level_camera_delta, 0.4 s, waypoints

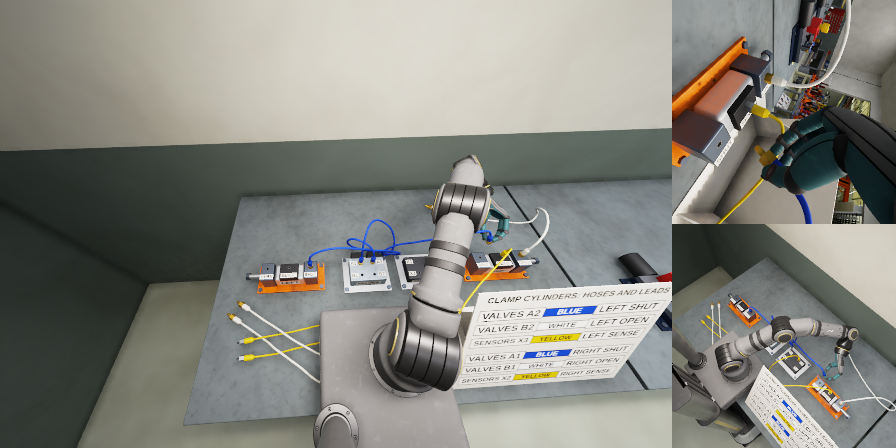R 452 553 352, -22 55 -81, 96 -2 -27, 9, tips 15 27 104, 20 51 105, 4 46 105. Base. Camera 1544, 0 81 59, 100 0 0

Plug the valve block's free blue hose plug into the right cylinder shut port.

R503526482465486511491t499514496i499496499m500491495 B500500500
